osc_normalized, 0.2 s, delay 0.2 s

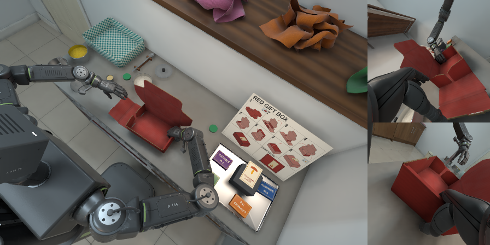R 477 -130 15, 0 1 -100, -10 99 1, 28, tips 13 20 104, 18 60 106, 3 61 106, -10 59 103, -23 61 92. L 441 236 109, 15 -34 -93, -39 84 -38, 81, tips 15 10 104, 18 -85 106, 3 -89 106, -10 -88 102, -22 -82 88. Base. Camera 206 -308 967, 37 19 -91, 61 -79 8

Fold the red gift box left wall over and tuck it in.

[0.000, 0.000, 0.000, 0.000, 0.000, 0.000, 0.35, 0.000, 0.000, 0.000, 0.000, -0.006, -0.003, 0.000, 0.000, 0.000, 0.000, 0.000, 0.000, 0.000, 0.000, 0.000, -0.032, -0.030, -0.233, -0.024, -0.014, -0.035, -0.64, 0.000, -0.010, 0.000, 0.001, 0.021, 0.000, 0.000, 0.012, 0.000, 0.000, 0.018, -0.001, 0.000, 0.006, 0.003, 0.000, 0.000, 0.000]
